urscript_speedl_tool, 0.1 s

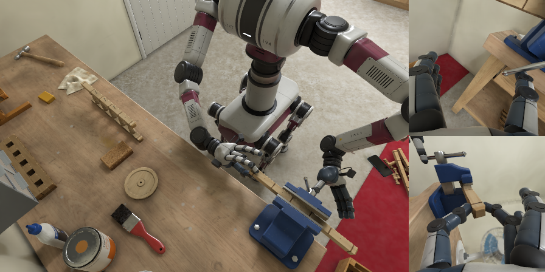R 116 710 334, 72 -16 -67, -12 -99 11, 14, tips 0 -17 143, 23 78 145, 0 15 146, -23 78 145. L 381 863 263, -27 20 -94, -91 -37 19, 126, tips 0 79 143, 23 -74 147, 0 -75 147, -23 -74 147. Camera 1629, -5 83 56, 100 6 0

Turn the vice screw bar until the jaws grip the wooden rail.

speedl(in_tool([0.000, 0.000, 0.000, 0.00, 0.00, 0.00]), a=5) # right
rq_move(255) # right
set_thumb([0.000, 0.000, 0.000]) # right
set_index([0.000, 0.000, 0.000]) # right
set_middle([0.000, 0.000, 0.000]) # right
set_ring([0.000, 0.000, 0.000]) # right
speedl(in_tool([0.100, -0.019, 0.018, 0.00, 0.00, 0.00]), a=5) # left
rq_move(3) # left
set_thumb([0.000, 0.000, 0.000]) # left
set_index([0.000, 0.000, 0.000]) # left
set_middle([0.000, 0.000, 0.000]) # left
set_ring([0.000, 0.000, 0.000]) # left
